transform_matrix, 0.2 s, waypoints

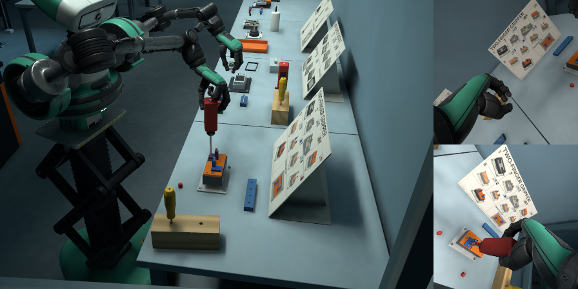R 469 79 270, 4 -35 -94, 96 29 -6, 37, tips 8 18 124, 22 69 124, 7 71 125, -10 43 56, -21 37 54. L 399 377 278, 1 0 -100, -100 1 -1, 11, tips 15 -35 125, 24 -63 126, 7 -58 125, -9 -41 61, -21 -39 55. Base. Camera 975 -943 883, -36 75 -55, 90 43 0
right matrix: -0.290 0.956 0.040 0.469 0.894 0.286 -0.346 0.079 -0.342 -0.065 -0.938 0.270; gripper: 0.037; thumb: 0.008 0.018 0.124; index: 0.022 0.069 0.124; middle: 0.007 0.071 0.125; ring: -0.010 0.043 0.056; little: -0.021 0.037 0.054
left matrix: -0.007 -1.000 0.010 0.399 -1.000 0.007 -0.003 0.377 0.003 -0.010 -1.000 0.278; gripper: 0.011; thumb: 0.015 -0.035 0.125; index: 0.024 -0.063 0.126; middle: 0.007 -0.058 0.125; ring: -0.009 -0.041 0.061; little: -0.021 -0.039 0.055
base: 0.000 0.000 0.000

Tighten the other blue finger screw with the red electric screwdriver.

right matrix: -0.289 0.957 0.033 0.468 0.894 0.282 -0.349 0.078 -0.343 -0.071 -0.937 0.265; gripper: 0.022; thumb: 0.012 0.035 0.122; index: 0.022 0.063 0.123; middle: 0.006 0.061 0.123; ring: -0.011 0.043 0.056; little: -0.020 0.038 0.055
left matrix: -0.007 -1.000 0.010 0.400 -1.000 0.007 -0.003 0.377 0.003 -0.010 -1.000 0.277; gripper: 0.010; middle: 0.007 -0.057 0.125; ring: -0.010 -0.041 0.061
